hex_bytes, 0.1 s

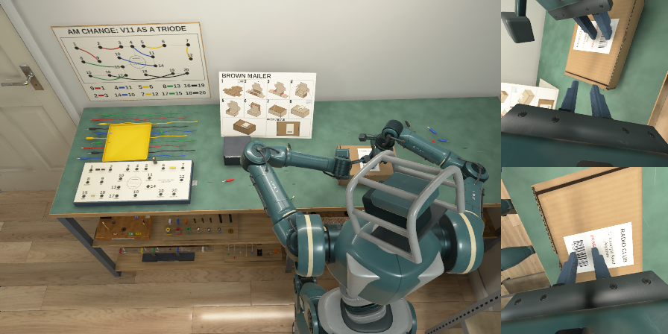R 465 1265 882, -14 99 0, 2 1 100, 28. L 342 1203 846, 28 74 61, 2 64 -77, 24. Base. Camera 1360, -2 82 57, 100 2 0

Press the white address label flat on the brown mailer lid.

802803810800800800BED7317807BD73A8BC7B2BEB800800800
